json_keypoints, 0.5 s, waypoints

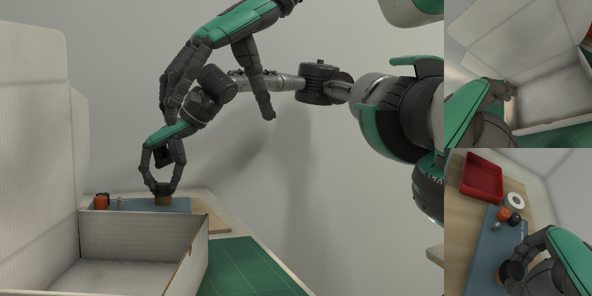R 514 -332 74, 0 -1 -100, 92 -38 1, 20, tips 16 30 124, 23 66 125, 4 64 125, -10 42 57, -22 41 51. L 463 50 245, -1 0 -100, -100 0 1, 96, tips 15 12 123, 21 -106 124, 4 -106 125, -13 -107 122, -28 -104 102. Base. Camera 560 661 296, -16 -98 -15, -99 16 -1
{"right": {"points": [513.2, -331.6, 193.8, 495.0, -324.5, 73.7, 532.3, -339.9, 73.9], "thumb": [16.2, 29.6, 123.9], "index": [22.7, 65.6, 125.0], "middle": [4.5, 64.2, 124.6], "ring": [-10.2, 41.6, 56.7], "little": [-21.8, 41.3, 51.1]}, "left": {"points": [463.3, 50.2, 364.9, 404.6, 49.6, 245.3, 520.6, 49.7, 244.6], "thumb": [15.1, 12.0, 123.1], "index": [21.1, -105.7, 124.2], "middle": [4.0, -106.3, 125.3], "ring": [-12.5, -106.9, 121.6], "little": [-28.1, -104.4, 102.2]}, "base": [0.0, 0.0, 0.000]}

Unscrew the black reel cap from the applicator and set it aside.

{"right": {"points": [512.9, -332.9, 190.4, 503.5, -342.2, 70.4, 523.1, -326.0, 70.3], "thumb": [17.2, 63.6, 108.9], "index": [20.8, 48.8, 119.5], "middle": [5.0, 48.5, 117.5], "ring": [-10.6, 41.8, 56.6], "little": [-21.4, 41.4, 50.6]}, "left": {"points": [464.1, 49.9, 364.6, 405.4, 49.4, 245.0, 521.4, 49.5, 244.3]}}
